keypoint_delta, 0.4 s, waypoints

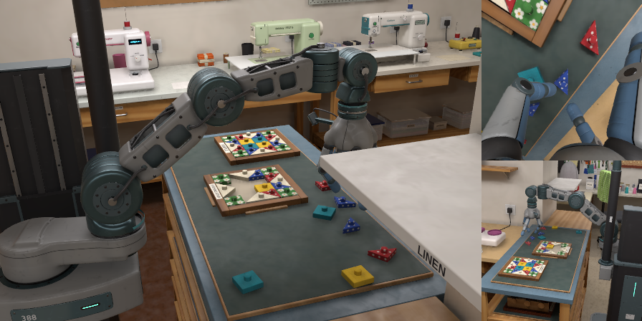R 219 481 986, 0 100 0, 100 0 5, 31, tips 0 -25 158, 124 0 138, 0 25 157, -124 0 138. Base. Camera 547, -1 39 92, 100 4 0

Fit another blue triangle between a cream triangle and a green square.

R500528502496500499505500500t500500499i500500500m500500500r499500500 B500500500
